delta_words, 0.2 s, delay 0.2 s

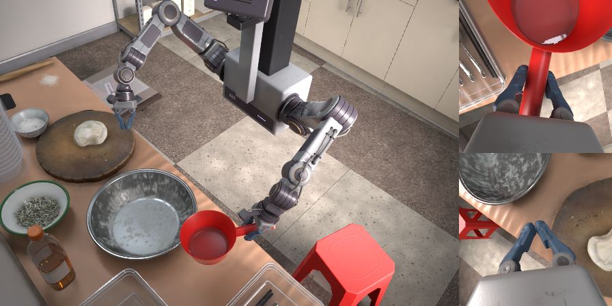R -310 995 1025, 4 79 -62, -100 6 1, 0. L 114 1005 617, -45 89 -8, -19 0 98, 22. Base. Camera 1897, 4 74 68, 100 -6 0

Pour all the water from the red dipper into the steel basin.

R right 0 L left 13 up 1 near 2 tipnear 1 cw 2 tipleft 1 close 22
